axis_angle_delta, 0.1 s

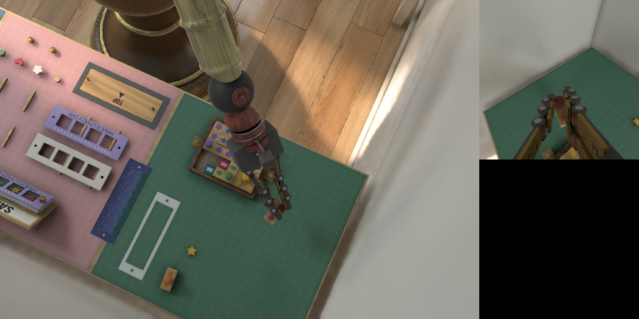R 542 591 134, 45 55 -70, 78 -63 0, 14. Base. Camera 735 573 1310, -21 -8 -98, -37 93 1

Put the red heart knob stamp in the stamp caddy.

position: -0.3 -2.0 0.1; rotation: 0.00 0.01 1.00 9.5; gripper: 0.0
base: 0.0 0.0 0.0
